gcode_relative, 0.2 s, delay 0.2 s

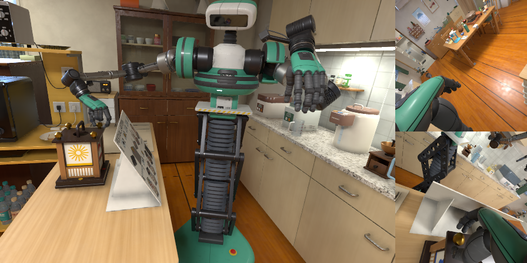R 249 -544 1062, 0 0 -100, 4 100 0, 36, tips 15 21 124, 24 72 125, 6 72 125, -10 41 66, -21 39 59. L 535 167 1268, 0 0 -100, -100 0 0, 96, tips 15 12 123, 21 -106 124, 4 -106 125, -13 -107 122, -28 -104 102. Base. Camera 1145 -35 1367, -95 -8 -32, -10 99 6

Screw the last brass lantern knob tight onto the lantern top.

T1 G91 G1 X0.0 Y0.0 Z0.0 A0.0 B-0.1 C6.3 S34.9
T1 M100 (thumb) 0.0 1.5 0.0
T1 M100 (middle) 0.0 -1.0 0.0
